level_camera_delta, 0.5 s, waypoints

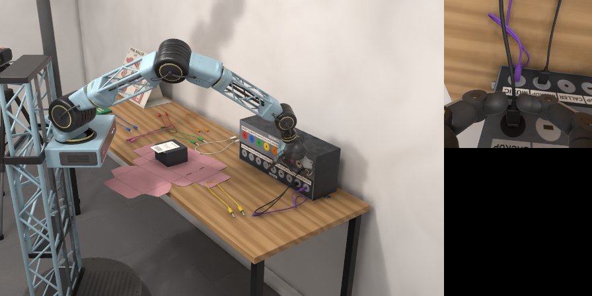R 307 987 1890, 29 94 19, -64 3 77, 8, tips 0 -24 158, 30 125 157, 0 8 160, -30 125 157. Base. Camera 1112, 0 42 91, 100 0 0

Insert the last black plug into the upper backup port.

R506497509500500500492t500510500i500500501m500499500r500500499 B500500499
